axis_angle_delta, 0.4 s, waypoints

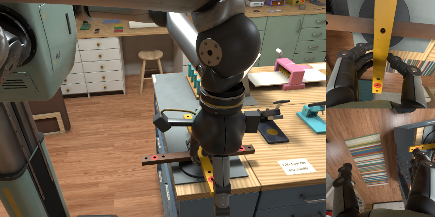R 483 -382 1204, 0 -1 -100, 0 100 -1, 126, tips 0 -75 145, 23 74 147, 0 74 147, -23 74 147. L 531 -69 959, -4 0 -100, 99 12 -4, 23, tips 0 20 144, 23 -21 146, 0 -21 146, -23 -21 146. Base. Camera 401 -687 1544, 0 84 -54, 100 -1 -2

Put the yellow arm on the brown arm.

right position: 0.0 0.0 0.0; rotation: 0.87 0.45 -0.20 0.5; index: 0.0 0.0 0.0
left position: 0.0 0.0 -1.0; rotation: 0.64 -0.76 0.07 0.5; gripper: 0.9; thumb: 0.0 -3.0 -1.5; index: 0.0 1.9 -0.7; middle: 0.0 2.0 -0.8; ring: 0.0 1.9 -0.7
base: 0.0 0.0 0.0
